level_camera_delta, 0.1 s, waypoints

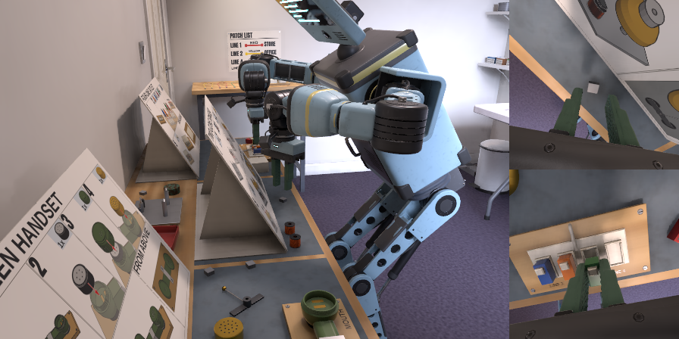R -6 410 1440, 0 100 0, -11 0 99, 15. L 61 407 1005, -1 100 0, -69 0 72, 30. Base. Camera 460, -1 34 94, 100 3 0

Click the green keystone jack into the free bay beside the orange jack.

R497501498500501500485 L500500500499501500500 B500500500
